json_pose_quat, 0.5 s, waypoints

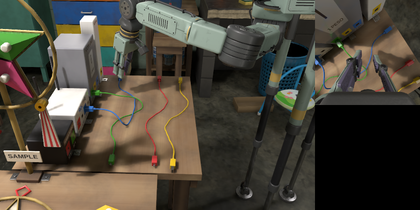R 742 67 908, 22 -15 -96, -59 -81 -1, 29. Base. Camera 579 1016 1387, 3 -83 -55, -100 -4 0
{"arm": {"position": [0.742, 0.067, 0.908], "rotation": [0.039, 0.943, -0.305, 0.130], "gripper": 0.029}, "base": [0.000, 0.000, 0.000]}

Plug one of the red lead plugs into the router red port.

{"arm": {"position": [0.658, -0.004, 0.894], "rotation": [0.078, 0.802, -0.583, 0.109]}}
